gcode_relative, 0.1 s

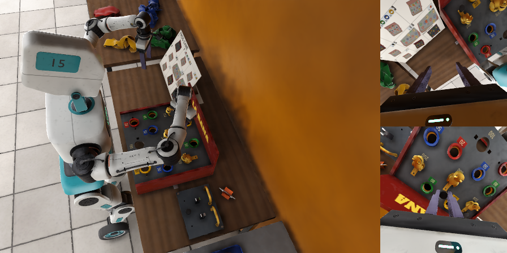R 494 -14 212, 0 0 -100, -51 86 0, 25. L 400 371 328, 0 1 -100, -50 -87 0, 80. Base. Camera 228 -768 1400, 21 52 -83, 95 -30 6

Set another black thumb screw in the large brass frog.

T1 G91 G1 X0.9 Y4.0 Z-10.7 A0.0 B0.0 C3.7 S0.0
